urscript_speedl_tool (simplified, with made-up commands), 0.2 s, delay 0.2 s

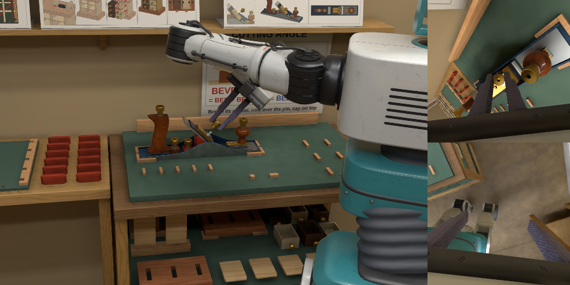R 682 380 1104, 0 100 0, 96 0 -27, 128. L 36 576 1379, -59 80 8, 74 58 -34, 23. Base. Camera 682, 2 42 91, 100 -4 0

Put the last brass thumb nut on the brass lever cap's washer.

right: speedl(in_tool([0.000, 0.000, 0.000, 0.00, 0.00, 0.00]), a=5)
right: rq_move(0)
left: speedl(in_tool([-0.006, -0.002, 0.000, 0.02, -0.02, 0.00]), a=5)
left: rq_move(255)
set_base([0.000, 0.000, 0.00])
